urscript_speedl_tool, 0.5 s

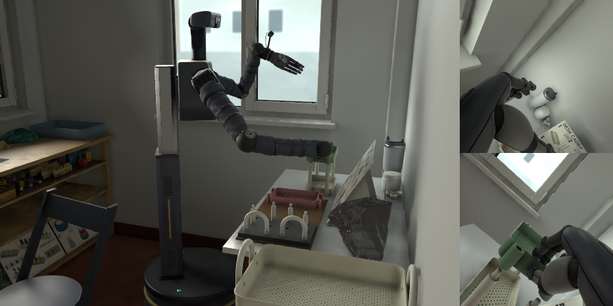R 407 506 1854, 17 79 59, 14 -61 78, 0, tips 18 43 122, 21 59 123, 5 57 122, -10 40 66, -22 39 60. L 327 107 2204, 48 33 -82, -79 -25 -56, 96, tips 15 12 123, 21 -106 124, 4 -106 125, -13 -107 122, -28 -104 102. Base. Camera 690, 0 25 97, 100 0 0

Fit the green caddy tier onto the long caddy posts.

speedl(in_tool([0.002, -0.026, 0.032, 0.00, 0.00, 0.00]), a=5) # right
rq_move(255) # right
set_thumb([0.000, 0.000, 0.000]) # right
set_index([0.000, 0.000, 0.000]) # right
set_middle([0.000, 0.000, 0.000]) # right
set_ring([0.000, 0.000, 0.000]) # right
set_little([0.000, 0.000, 0.000]) # right
speedl(in_tool([0.000, 0.000, 0.000, 0.00, 0.00, 0.00]), a=5) # left
rq_move(0) # left
set_thumb([0.000, 0.000, 0.000]) # left
set_index([0.000, 0.000, 0.000]) # left
set_middle([0.000, 0.000, 0.000]) # left
set_ring([0.000, 0.000, 0.000]) # left
set_little([0.000, 0.000, 0.000]) # left
set_base([0.000, 0.000, 0.000])
